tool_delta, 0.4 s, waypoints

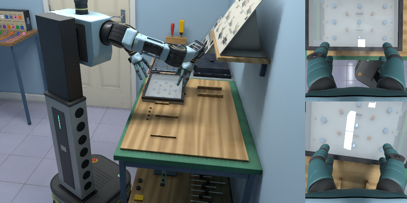R 177 683 1560, -39 92 4, -2 -6 100, 112, tips 19 -66 131, 19 67 131, -19 66 131, -19 -66 131. L -33 654 1592, 50 86 -7, -13 0 -99, 112, tips 19 66 131, 19 -66 131, -19 -67 131, -19 66 131. Base. Camera 777, 1 47 88, 100 -2 0

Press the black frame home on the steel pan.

R573467513513468449500i500500500m500499500r500500500 L462547417500500500500t500500500i500500500m500500500r500500500 B500500500
